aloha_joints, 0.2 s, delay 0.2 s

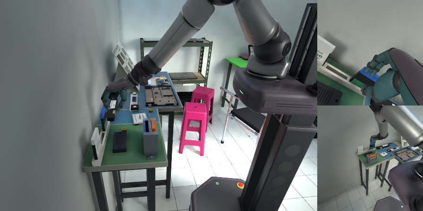R joints -40 60 -46 104 -37 -38 63, 642 85 137, 25 4 -97, 95 20 25, 23, tips 15 27 125, 24 65 125, 7 65 125, -10 40 66, -22 39 60. Torso joints 783. Base. Camera 390 733 502, 9 -88 -47, -99 -11 1
[-0.700, 1.043, -0.806, 1.813, -0.653, -0.661, 1.101, 0.24, 0.015, 0.027, 0.125, 0.024, 0.065, 0.125, 0.007, 0.065, 0.125, -0.010, 0.040, 0.066, -0.022, 0.039, 0.060, 0.783, 0.000, 0.000, 0.000]

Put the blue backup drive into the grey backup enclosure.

[-0.491, 1.065, -0.670, 1.540, -1.101, -0.509, 1.427, 0.24, 0.015, 0.027, 0.125, 0.024, 0.065, 0.125, 0.007, 0.065, 0.125, -0.010, 0.040, 0.066, -0.021, 0.039, 0.060, 0.785, 0.000, 0.000, 0.000]
